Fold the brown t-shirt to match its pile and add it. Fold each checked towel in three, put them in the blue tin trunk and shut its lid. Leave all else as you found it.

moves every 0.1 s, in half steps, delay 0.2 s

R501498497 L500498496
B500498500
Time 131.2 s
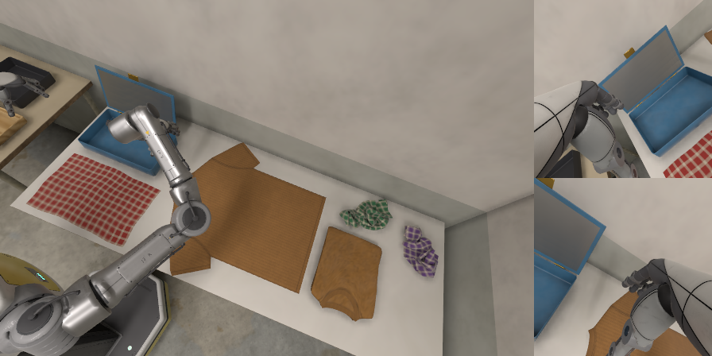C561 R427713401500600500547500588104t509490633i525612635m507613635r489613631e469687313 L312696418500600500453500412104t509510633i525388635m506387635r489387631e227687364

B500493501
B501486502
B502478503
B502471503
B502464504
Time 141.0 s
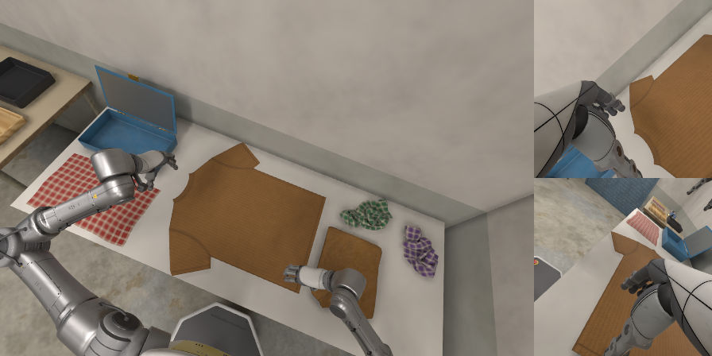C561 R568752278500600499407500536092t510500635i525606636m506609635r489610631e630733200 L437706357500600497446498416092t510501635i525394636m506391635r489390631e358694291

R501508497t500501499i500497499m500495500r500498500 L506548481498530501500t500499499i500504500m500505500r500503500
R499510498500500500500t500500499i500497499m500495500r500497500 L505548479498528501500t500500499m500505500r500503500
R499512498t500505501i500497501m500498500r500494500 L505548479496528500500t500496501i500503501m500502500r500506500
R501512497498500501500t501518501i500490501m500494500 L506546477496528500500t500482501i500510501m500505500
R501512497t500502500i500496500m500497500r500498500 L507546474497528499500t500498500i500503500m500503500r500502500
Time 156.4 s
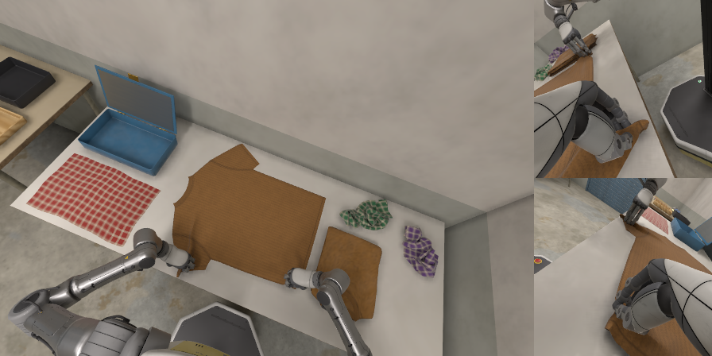C561 R568785280494600493407497536000t520554629i526560635m506559634r489556632e621746195 L450790296501600492403503523005t518455631i524436634m507432634r489433631e359738253

Rt502521488 Lt499494498i499505499m500503500
Rt502521488 Lt500494498r500503500
Rt502521488 Lt500493498i499506498m500503500
Rt502521488 Lt500493498m499503499r500503500
Rt502521488 Lt500492497i500507498m499504499
Rt502521488 Lt500492497
Rt502521488 Lt500492497i499507498
Rt502521488 Lt500492497r500502499
Rt502521488 Lt500492497
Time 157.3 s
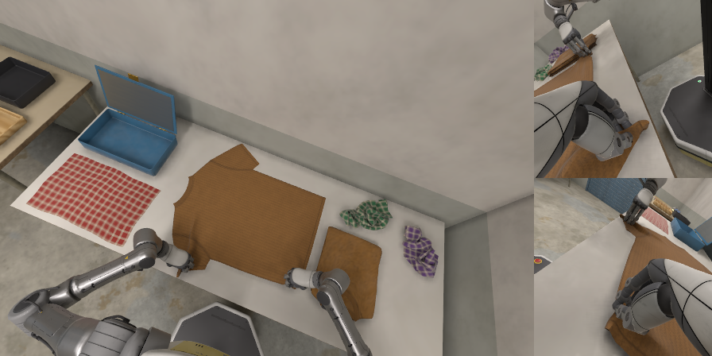C561 R568785280494600493407497536000t520554629i526560635m506559634r489556632e621746195 L450790296501600492403503523002t518455632i524437635m506436634r489438631e359738253

Rt502521488 Lt500491497
Rt502521488 Lt500491497
Rt502521488 Lt500491497i499507498r500502500
Rt502521488 L500494500t500491497m500504499
Rt502521488 L502484504t500491497i499508497e503502505
Rt502521488 L503476505t500491497r500502499
Rt502521488 L502472504t500490496i499509497m500504499r500502499
Rt502521488 L502472504t500490496
Rt502521488 L502472504t500490496
Rt502521488 L502480504t500490496r500502500
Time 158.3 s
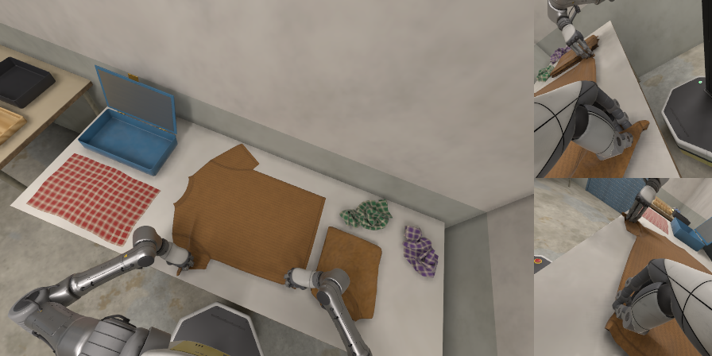C561 R568785280494600493407497536000t520554629i526560635m506559634r489556632e621746195 L450786297501600492403503523001t518455632i524438635m506437635r489440631e359737254

Rt502521488 Lt500489496
Rt502521488 Lt500489496
Rt502521488 Lt500489496
Rt502521488 L501498497t500489496
Rt501519490i496482492 L500494500t501488495i499510496m500504498
R501492502497500499500t501515493i496485494m500492497 L505478509499502503500t501487495m500505498
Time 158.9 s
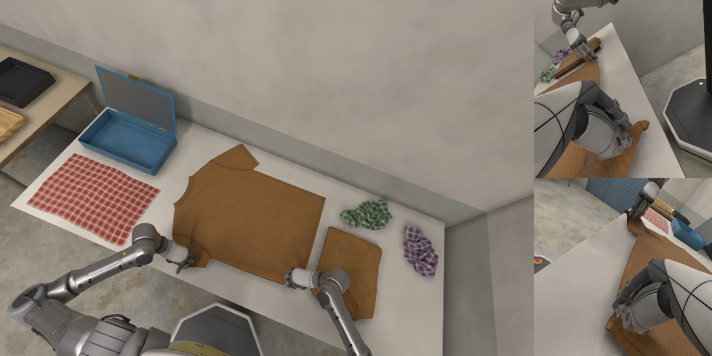C561 R567785280494600493407497536000t520554629i526560635m506559634r489556632e621746195 L450782298501600492403503523001t518455632i524438635m506437635r489441632e358735256

R502484508496500500500t500513494i497486494m500493497 L508462520496502505500t501487495
R504482512496500500500t500511495i497486495r500499500 L511456526494502505500t501487495
R505484513493500499500t500510495i498486495 L512458528494502505500t501486495
R504484512493500499500t500509496i498487495m501494497e500498530 L512460528493504504500t501486495
R505484513494500501500t500509496 L511460530493504504500t501486495
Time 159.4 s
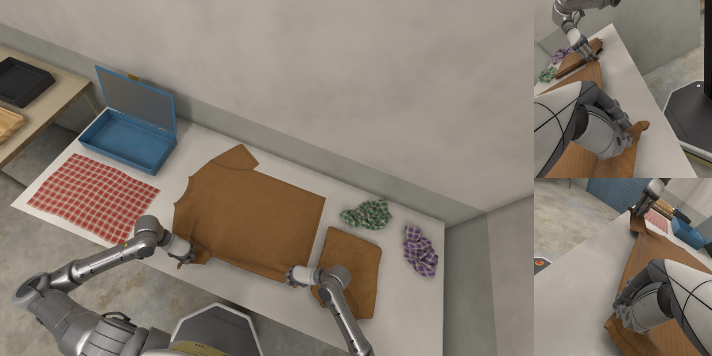C561 R568783282494599490407499536000t519554630i525561635m505559635r489556632e622745198 L452775302498599489403500524001t518455632i525438635m506437635r489441632e359733264

R505484513494500501500t500508496i498488495 L514462531493502504500t501486494i499511496
R506484515494500501500t500508497 L515464533493502504500t501486494r500502500
R507486514492500502500t500508497i497489496 L515466533493504504500t501486494
R506486517492500502500t500508497 L515468533493504504500t501486494
R506486517492500502500t500507497r500499500 L514470536492502502500t501486494e531498547
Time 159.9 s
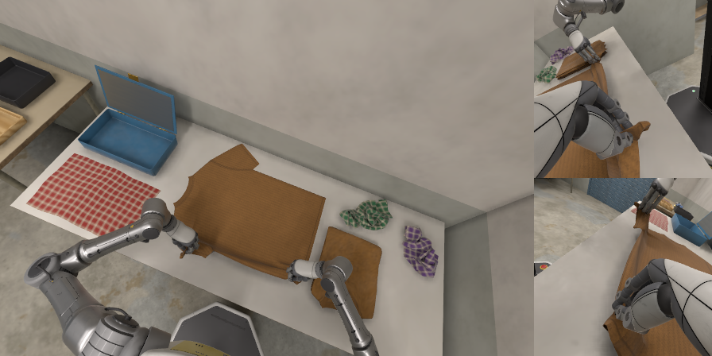C561 R569779286494598483407500536000t519553630i526560635m506559635r489555632e622743205 L455765311494598483404498527001t518454632i525438635m506437635r489441632e364729279

R506486517495500503500t500507497m500494497 L515472537492502502500t501486494
R509488518493500504500t500507497 L516472539492502502500t501486495
R510490520493500504500t500507497 L517474541493502504500t501486495
R509490522492500502500t500507497 L518474544493502504500t501486494
R509490522492500502500t500507497 L519476546492502502500t501486494i498512496m500506497
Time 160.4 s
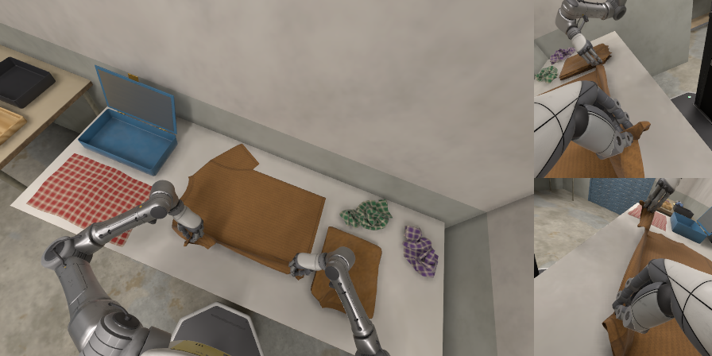C561 R571776290491597476407500536000t519554630i525561636m506559635r489554632e623741213 L459757321491597476404498530001t518454633i525438635m506437635r489442632e372727292

R510488524490500503500t500507497 L519478546492502502500t501486494
R510490524491502505500t500507497 L519480546492502502500t501486494
R511490526491500505500t500507497 L520480548492504502500t501486494m500506498
R510492524492500502500t500507497 L518482544492504502500t501486494
R505494513t500507497 L512490528t501486494
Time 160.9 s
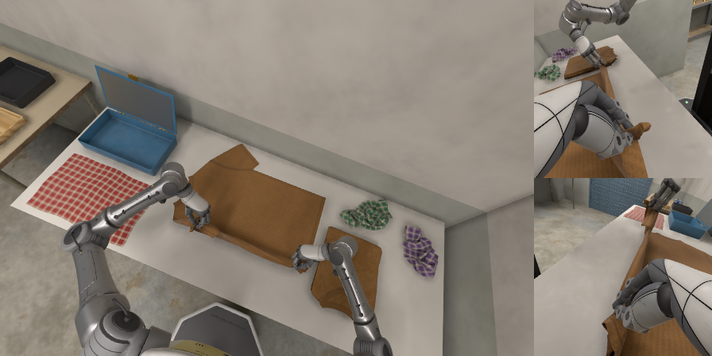C561 R574773297488594468407500536000t519554630i525561636m506559635r489554632e622738222 L464752334488594468405499532001t518455633i526438635m506437635r489442632e382724304

Rt500507497 Lt501485494
Rt500507497 Lt501485494
Rt500507497 L497496495t501485494
Rt500507497 Lt501485494
Rt500507497 Lt501485494
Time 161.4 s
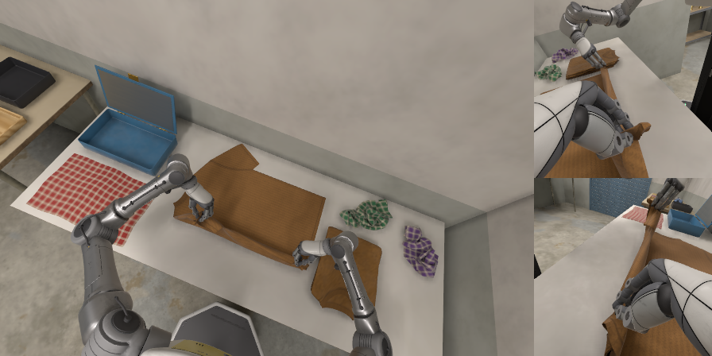C561 R575772300488593465407501536000t519554630i525561636m506559635r489554632e621737226 L466750339487593466406499533001t518455633i525439635m506437635r489442632e388723310

R500500500t500507497 Lt501485494
Rt500507497 Lt501485494
Rt500507497 Lt501485494
Rt500507497 Lt501485494
Rt500507497 L499498498498500501500t501485494
Rt500507497 Lt501485494
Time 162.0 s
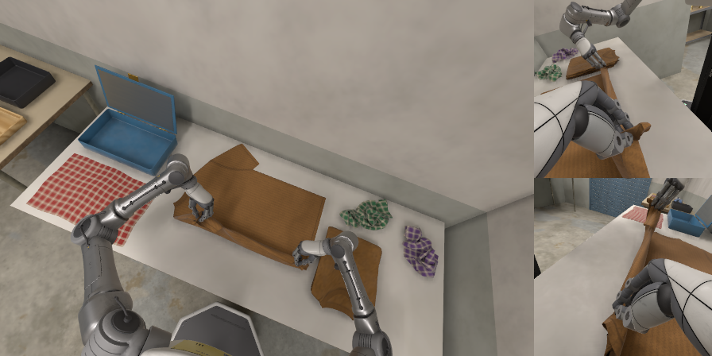C561 R575772300488593465407501536000t519554630i525561636m506559635r489554632e621737226 L466750339487593466406499533001t518455633i525439635m506437635r489442632e388723310

Rt500507497 Lt501485494
Rt500507497 L500498496t501485494 B501500500
R499498494t500507497 L498498492t501485494 B502500500
R497498490t500507497 L497500490t501485494 B504500500
R495500487t500507497 L496500488t501485494 B506500500
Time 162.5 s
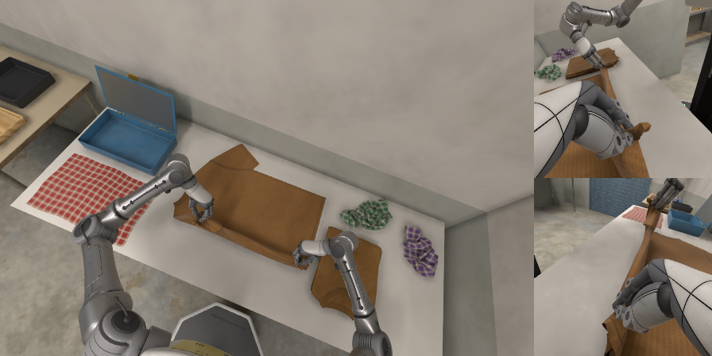C561 R575772300488593465407501536000t519554630i525561636m506559635r489554632e621737226 L466750339486593465406499533001t518455633i525439635m506437635r489442632e389723310

R494500485t500507497 L494498485t501485494 B507500500
R494498483498500501500t500507497 L494498483t501485494 B508500500
R493498479t500507497 L492498480t501485494 B510500499
R492498475t500507497 L490498476t501485494 B512500499
R492500475t500507497 L492498475t501485494 B513500500
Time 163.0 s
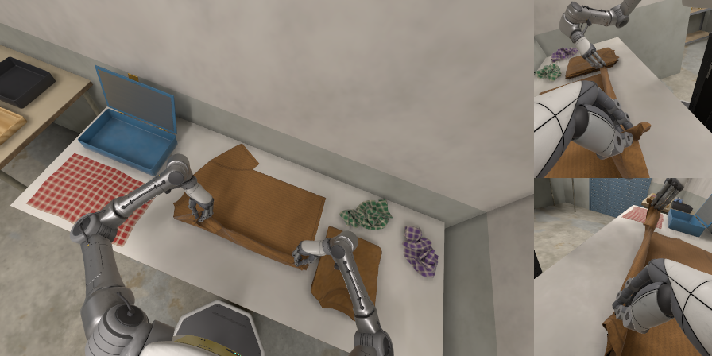C561 R574772300487593465407501536000t519554630i525561636m506559635r489554632e623737227 L466750339486593465406499533001t518455633i525439635m506437635r489442632e387723311

R491498473t500507497 L491498473t501485494 B513500500
R490498472t500507497 L489498470t501485494 B514500500
R488498468t500507497 L488498468t501485494 B515500500
R488498468t500507497 L488498468t501485494 B516500500
R489500470t500507497 L488498468t501485494 B517500499
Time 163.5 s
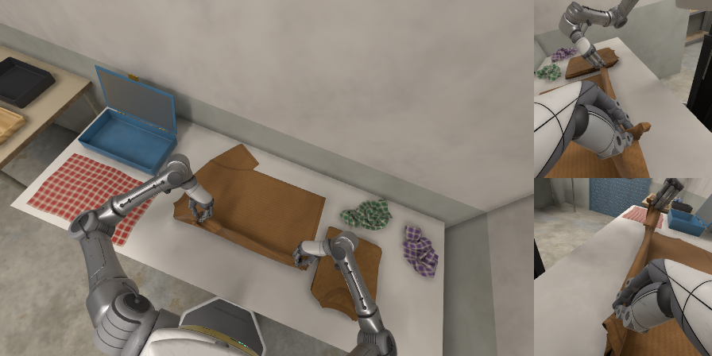C561 R575772299487593465407501536000t519554630i525561636m506559635r489554632e627738227 L466750338486593465406499533001t518455633i525439635m506437635r489442632e385723314

R488500468t500507497 L487498466t501485494 B517500499
R486498469t500507497 L487498466t501485494 B517500500
R487498466t500507497 L485498467t501485494 B517500500
R487498466t500507497 L485498467t501485494 B517500500
R488500468t500507497 L487500466t501485494 B516500499
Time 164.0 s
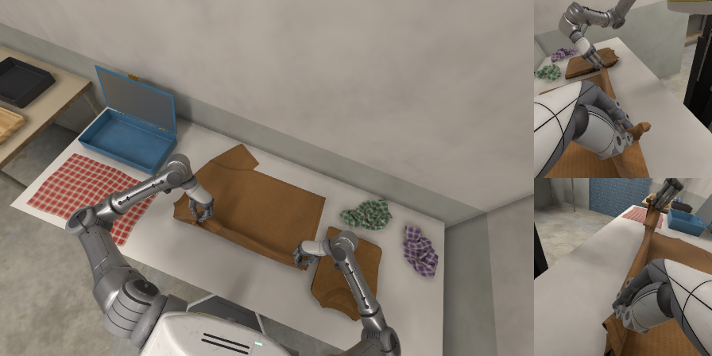C561 R575772300487593465407501536000t519554630i525561636m506559635r489554632e631739229 L466750338486593465406499533001t518455633i525439635m506437635r489442632e382722317

R489498470t500507497 L488498468t501485494 B516500499
R489498470t500507497 L489498470500498500500t501485494 B515500500
R490500472t500507497 L490498472t501485494 B514500500
R491500473t500507497 L489498474t501485494e489504483 B513500500
R491498473t500507497 L489498474t501485494 B513500500
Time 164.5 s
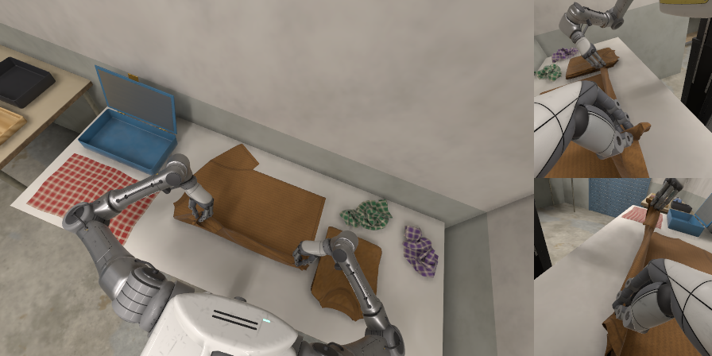C561 R575772300487593465407501536000t519554630i525561636m506559635r489554632e635740230 L466750338487593465406499533001t518455633i525439635m506437635r489442632e380721320

R491498478t500507497e495506487 L493500477t501485494 B512500500
R493500481t500507497 L494500480t501485494 B510500499
R494500483t500507497 L494498483t501485494 B508500499
R494498485t500507497 L494498483t501485494 B507500500
R495498487t500507497 L495498487t501485494 B506500500
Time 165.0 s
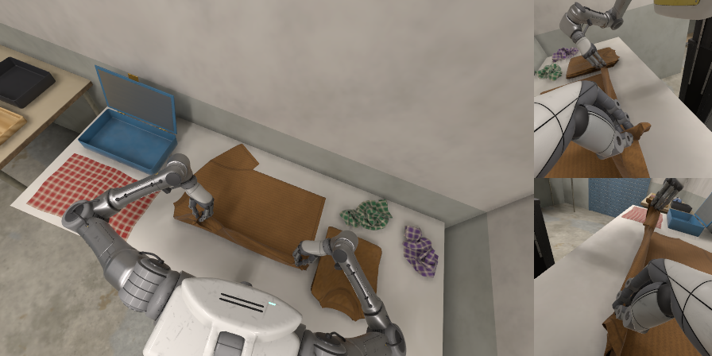C561 R575773300487593465407501537000t519554630i525561636m506559635r489554632e637741231 L466750339487593465406499533001t518455633i525439635m506437635r489442632e379721321

R497498490t500507497 L498498492t501485494 B504500500
Rt500507497 Lt501485494
Rt500507497 L498498496t501485494
Rt500507497 Lt501485494
Rt500507497 Lt501485494
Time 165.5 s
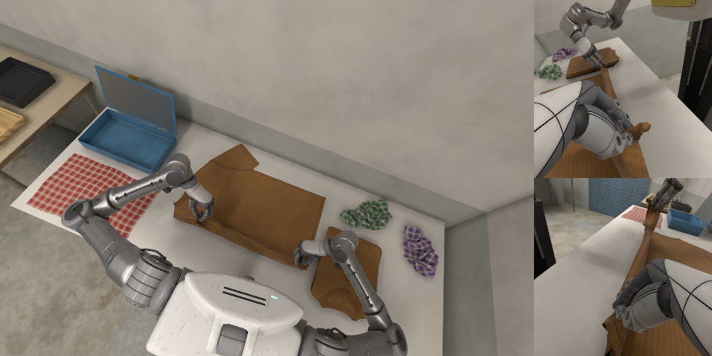C561 R575772300487593465407501536000t519554630i525561636m506559635r489554632e638740231 L466750339487593465406499533001t518455633i525439635m506437635r489442632e378721322

Rt500507497 Lt501485494
Rt500507497 Lt501485494
R499500498t500507497 L501498497t501485494
Rt500507497 Lt501485494
Rt500507497 Lt501485494
Rt500507497 Lt501485494
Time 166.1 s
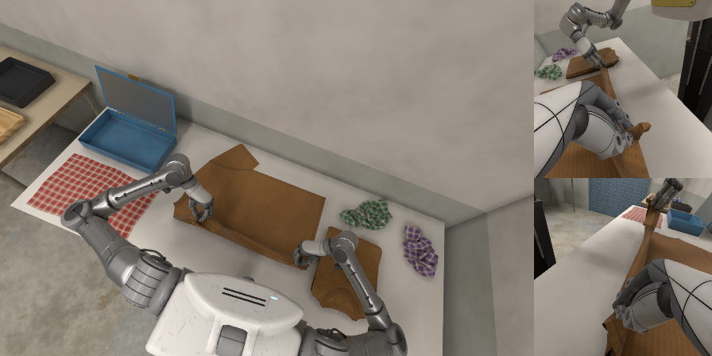C561 R575773300487593465407501536000t519554630i525561636m506559635r489554632e638741231 L466750339486593465406499533001t518455633i525439635m506437635r489442632e378720322

Rt500507497 Lt501485494
Rt500507497 Lt501485494
Rt500507497 Lt501485494
R502500504498500501500t500507497 L505502509498500501500t501485494
R507502514495500503500t500507497 L513506529494502501500t501485494
R512504523493500504500t500507497 L519510546492502502500t501485494
R511506526493500504500t500507497 L520514552492502502500t501485494
R510506524491500505500t500507497 L519516549492502502500t501485494
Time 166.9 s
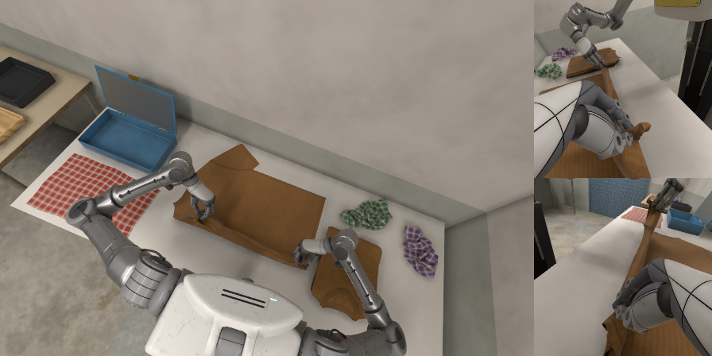C561 R575773301486592463407501536000t519554630i525561636m506559635r489554632e638741233 L467751341486592463406499533001t518455633i525439635m506437635r489442632e381722325

R511504521493500504500t500507497 L517518545492504502500t501485494
R510504520493500504500t500507497 L518520543492504502500t501485494r500501499
R510508520492500502500t500507497 L518522544493502504500t501485494
R508508520492500502500t500507497 L518522543493502504500t501485494
R507508519493500504500t500507497 L517524541492502502500t501485494
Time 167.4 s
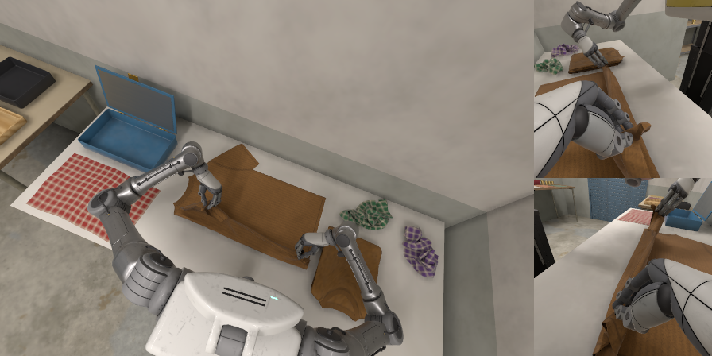C561 R578775308482588455407500536000t519554630i525561636m506559635r489554632e637741240 L473756356483587455407500536001t518455633i525439635m506438635r489442632e392725334

R508508516493500504500t500507497 L516526539492502502500t501485494e540494533
R507510514490500503500t500507497 L516528539493502504500t501485494e539486536
R508512516492500502500t500507497 L516530539494502501500t501485494
R508512516493500504500t500507497 L517534536494502501500t501485494e549504529
R507512514493500504500t500507497 L514536536492502502500t501485494e550494531
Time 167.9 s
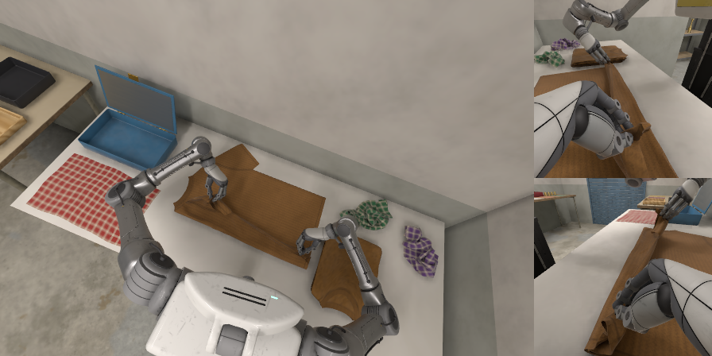C561 R580777313480583448407500536000t519553630i525561636m506559635r489554632e635741247 L477764367480583448407501538001t518455633i525439635m506438635r489442631e403726343

R506514512492500502500t500507497 L513538534492502502500t501485494e552492531
R506514512492500502500t500507497 L513542534494502501500t501485494e559502528
R506516512490500503500t500507497 L514546531494504501500t501485494e562498529
R506516512491500505500t500507497 L513546529492504502500t501485494e570494531
R506516511493500504500t500507497 L512548532492502502500t501485494e579498527
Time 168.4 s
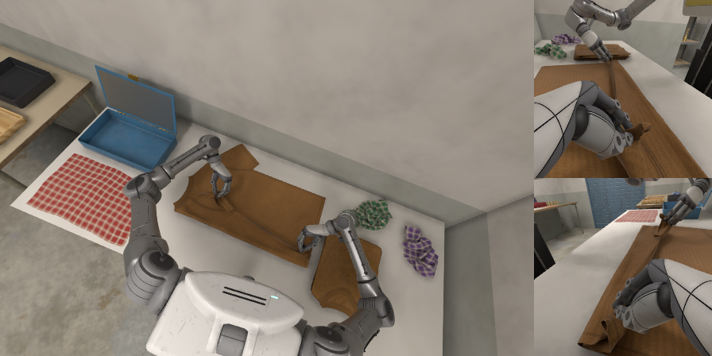C561 R582781317477578442407500536000t519553630i525561636m506559635r489554632e633742253 L481775377478578441408504539001t518455633i525439635m506437636r489443631e416726350

R504514507494500501500t500507497 L509538522t501485494
Rt500507497 L505518509t501485494
Rt500507497 L499502498501502502500t501485494
Rt500507497 Lt501485494
Rt500507497 Lt501485494
